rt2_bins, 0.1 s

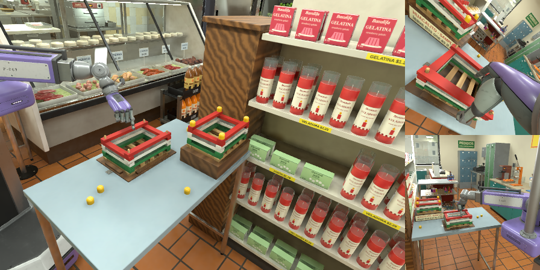R 587 265 145, 0 0 -100, 97 -25 0, 60, tips 15 -6 122, 15 101 119, 7 37 87, -8 32 79, -18 32 71. Base. Camera 1211 -475 656, -29 81 -50, 92 39 9

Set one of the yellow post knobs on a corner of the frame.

0 133 111 133 128 127 125 132 128 131 128 128 125 129 128 128 128 128 128 128 128 128 128 128 128 128
